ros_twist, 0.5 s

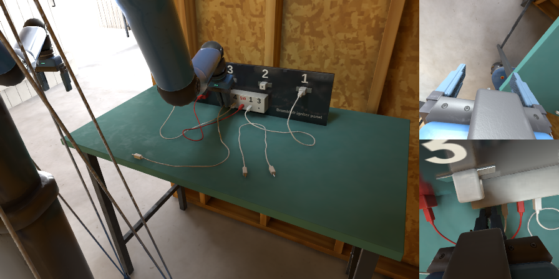R 614 -257 58, 32 -11 -94, -31 -95 0, 11. L 556 408 132, 0 0 -100, 0 -100 0, 94. Base. Camera -412 -448 546, 82 21 -53, 21 -98 -7

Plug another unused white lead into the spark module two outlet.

right_twist: {linear: {x: -0.001, y: 0.001, z: 0.000}, angular: {x: 0.00, y: 0.01, z: 0.00}}
right_gripper: {position: 0.022}
left_twist: {linear: {x: 0.000, y: 0.000, z: 0.000}, angular: {x: 0.00, y: 0.00, z: 0.00}}
left_gripper: {position: 0.094}
cmd_vel: {linear: {x: 0.000, y: 0.000}, angular: {z: 0.000}}
